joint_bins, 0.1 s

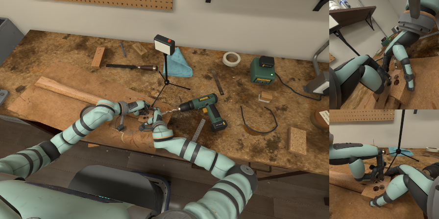R joints 37 45 -67 118 16 -61 139, 422 -39 26, 16 69 -71, 97 -23 1, 67, tips 12 -1 105, 18 78 106, 3 79 106. L joints 25 17 -36 105 49 -61 22, 438 -34 41, 14 -36 -92, -67 65 -36, 0, tips 18 -37 68, 15 -39 104, 5 -37 62. Torso joints 335. Base. Camera 119 -211 750, 44 12 -89, 20 -98 -4

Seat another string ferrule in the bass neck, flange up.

128 128 128 128 128 128 128 166 128 128 128 128 128 128 128 128 128 127 126 129 129 127 126 128 0 128 128 128 128 128 128 128 128 128 128 128 128 128
